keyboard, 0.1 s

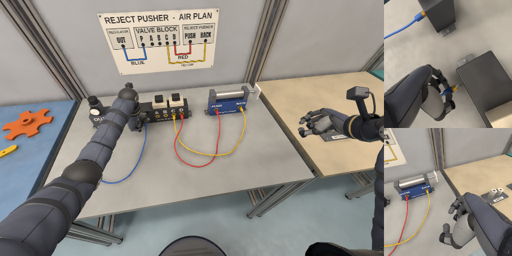R 350 393 339, -54 81 24, 51 9 86, 14, tips 17 27 106, 17 68 108, 6 43 74, -10 40 66, -21 39 60. L -229 594 530, 52 81 27, 81 -57 15, 2, tips 18 -34 106, 19 -58 108, 7 -45 62, -10 -43 55, -22 -42 51. Base. Head -5 49. Camera 630, 0 76 65, 100 0 0

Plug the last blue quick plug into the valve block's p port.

L> a1 r1 w1 x2
